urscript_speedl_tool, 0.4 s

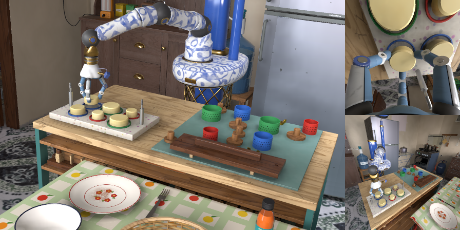R -312 626 1701, 0 100 -3, -90 -1 -44, 55, tips 0 -36 146, 31 18 146, -30 17 147. Base. Camera 698, 2 38 93, 100 -6 0

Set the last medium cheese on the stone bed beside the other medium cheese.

speedl(in_tool([-0.005, -0.003, 0.022, 0.01, 0.02, 0.00]), a=5)
rq_move(182)
set_thumb([0.000, 0.000, 0.000])
set_index([0.000, 0.000, 0.000])
set_middle([0.000, 0.000, 0.000])
set_base([0.000, 0.000, 0.000])
